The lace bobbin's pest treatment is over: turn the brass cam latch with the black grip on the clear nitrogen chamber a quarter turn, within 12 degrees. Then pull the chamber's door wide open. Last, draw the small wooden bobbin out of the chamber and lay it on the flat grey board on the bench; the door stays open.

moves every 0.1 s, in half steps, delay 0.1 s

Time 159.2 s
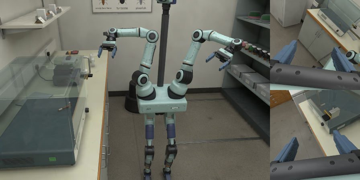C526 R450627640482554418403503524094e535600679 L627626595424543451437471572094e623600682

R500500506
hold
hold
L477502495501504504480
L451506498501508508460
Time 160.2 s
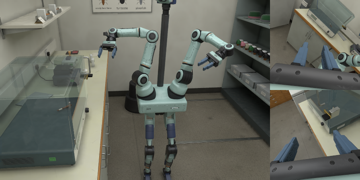C526 R450627641482554418403503524094e535600680 L605629595415534461449463578038e622600685

L374516501513516519500
L374514501515516518500
L374514501518516517500
L374514503520516516500
L375516505522514516500
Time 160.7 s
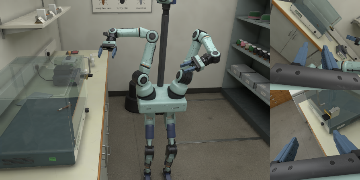C526 R450627641482554418403503524094e535600680 L576632595406525476466447578038e624600682

L375516506524514515500
L375514506526512514500
L375514506528512514500
L375514506528512514500
L374514509529510511500
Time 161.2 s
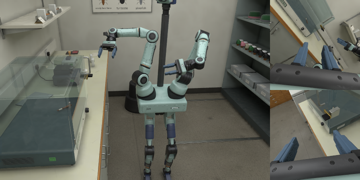C526 R450627641482554418403503524094e535600680 L547636597402517491481429568038e626598670

L374512509530510509500
L375512511530508509500
L377512510530508509500
L375514511532506506500
L375514511532504506500
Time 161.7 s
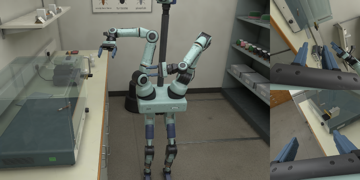C526 R450627641482554418403503524094e535600680 L518639599401511502491414550038e622599650

L375514513534502505500
L375512513531502504500
L375512513531500504500
L375512513529498505500
L375514513529494505500
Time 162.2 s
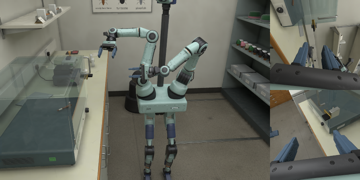C526 R450627641482554418403503524094e535600680 L489642603400507506495404527038e610603629

L375514513527492504500
L375514513525490504500
L377514512523486505500
L386514511521484506500
L400512511516484505500
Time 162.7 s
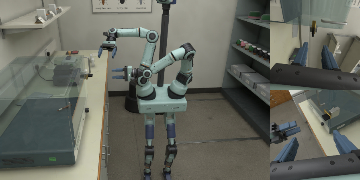C526 R450627641482554418403503524094e535600680 L461646607400503501498400507038e588609617

L422510506510486505500
L444506502506488504500
L468502500
hold
hold
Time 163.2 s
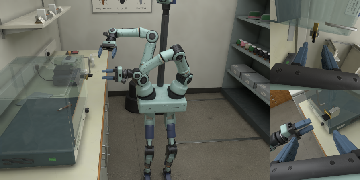C526 R450627641482554418403503524094e535600680 L447648608400500493500400500038e572613619

L499500498500498500500
L499500498
hold
L497500499
L482500496
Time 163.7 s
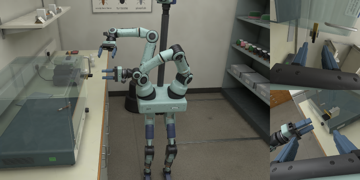C526 R450627641482554418403503523094e535600680 L447648608400500492500400500038e571613620

L462502494
L436504492
L419506492500498500500
L421504491
L436502492
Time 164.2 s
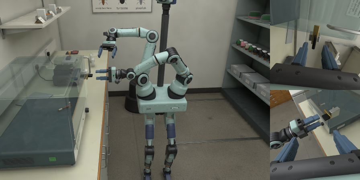C526 R450627641482554418403503524094e535600680 L434648607400500491500400500038e563617619

L458500493
L473500496
L487500498
hold
hold
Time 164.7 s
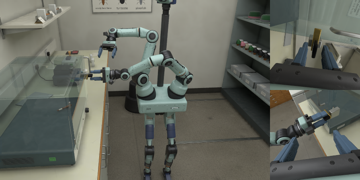C526 R450627641482554418403503524094e535600680 L426648606400500491500400500038e555623619

L500500500500500500462
hold
hold
hold
L500498500496500499500
L500498500472500499500
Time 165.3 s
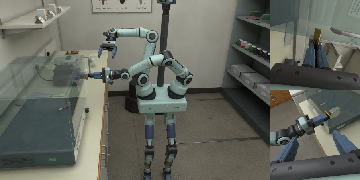C526 R450627641482554418403503523094e535600680 L426649606400500491500400500010e555623620

L500498500444500496500
L500498500413500494500e484480546
L500498500395500489500
L500498500384500489500
L500498500380500490500
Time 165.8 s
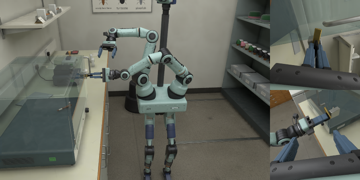C526 R450627641482554418403503524094e535600680 L426649606400500491496411546010e552620626

L500498500382500489500
L500498500387500490500
L500498500404500490500
L500498500426500493500
L500498500456500496500
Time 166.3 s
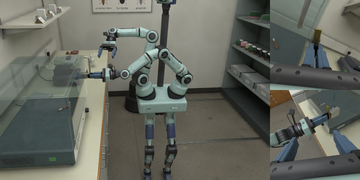C526 R450627641482554418403503523094e535600680 L426649606400500491491481598010e548618637

hold
hold
hold
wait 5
L500498500500500500526
hold
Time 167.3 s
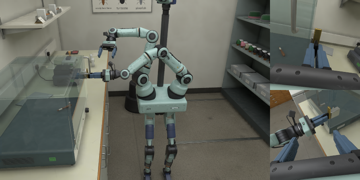C526 R450627641482554418403503523094e535600680 L426649606400500491491500600010e547617640

hold
hold
L511502501
L528502503
L552490497e532470508
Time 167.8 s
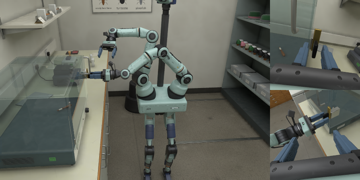C526 R450627641482554418403503523094e535600680 L427648606400500491491500600036e547617640

L568476488
L562454471499500503500
L538436449499500504500
L503430440
L467436441499500504500
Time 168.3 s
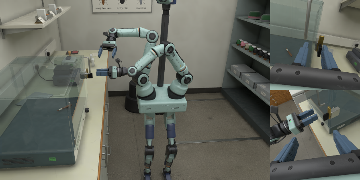C526 R450627641482554418403503523094e535600680 L439639600400498491491500600036e557610639

L447456457
L440476474
L449490488
L463498496
L478498499
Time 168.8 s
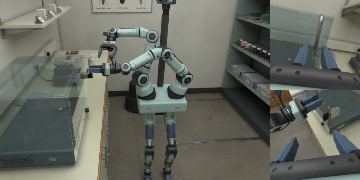C526 R450627641482554418403503524094e535600680 L428632592400497491491500600036e552617633

hold
hold
hold
L500502500500500500464
hold
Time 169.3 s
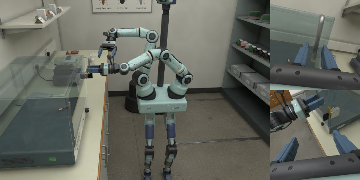C526 R450627641482554418403503524094e535600680 L426631592400497491491500600033e549619632

hold
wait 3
L515500499
L536500500
L573500498500502500500e552454510
L606500496
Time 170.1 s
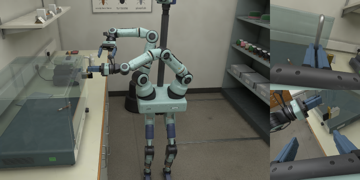C526 R450627641482554418403503523094e535600680 L428631592400496492492500600010e551618632

L626500491500502500500
L628500486500502500500
L624500479500504500500
L623500475500504500500
L623500469500506500500e580476498
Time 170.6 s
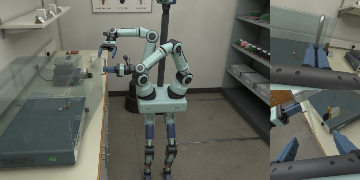C526 R450627641482554418403503523094e535600680 L454631590400496495495500600010e570606632

L621500465500506500500e573482498
L619500459500504500500e568486496
L617500454500504500500e565492493
L615500448500504500500e557496489
L613500442500504500500e549500488
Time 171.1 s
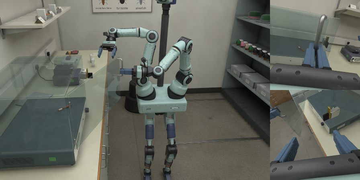C526 R450627641482554418403503523094e535600680 L482631582400496500500500600010e587602631

L610500437
L608500434500502500500
L605500429
L603500423
L599500418
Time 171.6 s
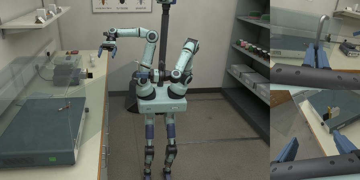C526 R450627641482554418403503523094e535600680 L507631568400496504504500600010e597603626

L595500413500496500500
L591500408500494500500
L585500403500490500500
L582500398500488500500e502538451
L577500396500486500500
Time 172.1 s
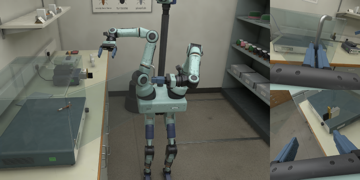C526 R450627641482554418403503523094e535600680 L529632548400496503503500600010e600610616

L571500391500484500500
L567500386500480500500
L561500382500478500500
L557500381500474500500
L549500388500474500500
